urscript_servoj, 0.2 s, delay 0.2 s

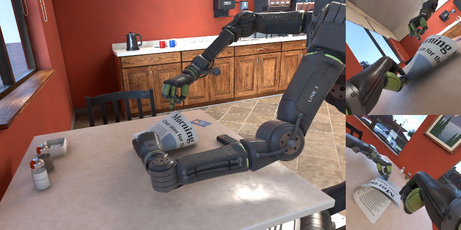R joints 95 -4 -125 69 -115 -8 -138, 522 225 122, 15 45 -88, 28 84 47, 0, tips 21 45 80, 17 48 125, 6 44 75, -10 40 66, -22 39 60. L joints 19 29 27 55 103 -81 -94, 519 401 28, 55 -53 -64, -47 44 -77, 0, tips 16 -41 123, 16 -55 124, 7 -45 63, -10 -43 56, -22 -41 51. Torso joints 364. Camera 108 993 393, 45 -83 -33, -89 -45 -6
servoj([1.6608, -0.0658, -2.1827, 1.2055, -2.0066, -0.1342, -2.4127]) # right
rq_move(255) # right
set_thumb([0.021, 0.045, 0.080]) # right
set_index([0.017, 0.048, 0.125]) # right
set_middle([0.006, 0.044, 0.075]) # right
set_ring([-0.010, 0.040, 0.066]) # right
set_little([-0.022, 0.039, 0.060]) # right
servoj([0.3254, 0.4993, 0.4771, 0.9529, 1.7914, -1.4139, -1.6382]) # left
rq_move(255) # left
set_thumb([0.016, -0.041, 0.123]) # left
set_index([0.016, -0.055, 0.124]) # left
set_middle([0.007, -0.045, 0.063]) # left
set_ring([-0.010, -0.043, 0.056]) # left
set_little([-0.022, -0.041, 0.051]) # left
set_torso([0.364])

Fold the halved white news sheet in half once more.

servoj([1.5650, -0.0481, -2.0927, 1.2007, -2.1550, -0.0627, -2.3889]) # right
set_thumb([0.021, 0.045, 0.081]) # right
set_middle([0.006, 0.043, 0.074]) # right
set_little([-0.022, 0.039, 0.059]) # right
servoj([0.3259, 0.4990, 0.4769, 0.9506, 1.7912, -1.4141, -1.6403]) # left
set_thumb([0.017, -0.056, 0.117]) # left
set_index([0.019, -0.039, 0.117]) # left
set_ring([-0.010, -0.044, 0.055]) # left
set_little([-0.021, -0.041, 0.051]) # left
